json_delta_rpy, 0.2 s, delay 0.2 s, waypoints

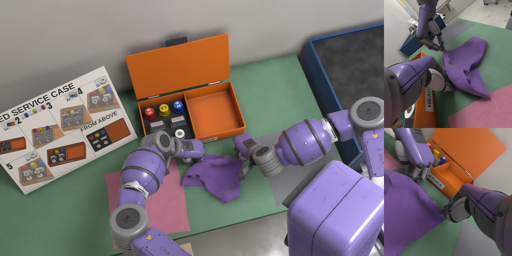R 455 -42 43, 2 0 -100, 100 3 2, 0, tips 14 39 125, 24 48 125, 6 49 126, -10 43 56. L 502 106 16, 0 -2 -100, 13 99 -2, 0, tips 15 -39 126, 22 -52 126, 4 -49 126, -13 -47 122. Base. Camera 69 255 1300, 39 -13 -91, -38 -93 -3

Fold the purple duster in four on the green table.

{"right": {"position": {"x": 5.8, "y": -6.9, "z": 24.7}, "grip": 0.01, "thumb": {"thumb_x": 2.3, "thumb_y": 16.3, "thumb_z": -5.8}, "index": {"index_x": -2.8, "index_y": -7.2, "index_z": -2.8}, "middle": {"middle_x": -1.3, "middle_y": -7.2, "middle_z": -4.0}, "ring": {"ring_x": 0.0, "ring_y": -0.8, "ring_z": 0.6}}, "left": {"position": {"x": -3.0, "y": 2.9, "z": 26.2}, "rotation": {"roll": 0.2, "pitch": 0.2, "yaw": 0.2}, "thumb": {"thumb_x": 2.0, "thumb_y": -21.0, "thumb_z": -7.0}, "index": {"index_x": -2.0, "index_y": 12.0, "index_z": -4.0}, "middle": {"middle_x": 0.0, "middle_y": 7.0, "middle_z": -3.0}, "ring": {"ring_x": 0.0, "ring_y": -0.5, "ring_z": -0.1}}, "base": {"forward": 0.1, "left": -0.2, "turn_left": 0.0}}
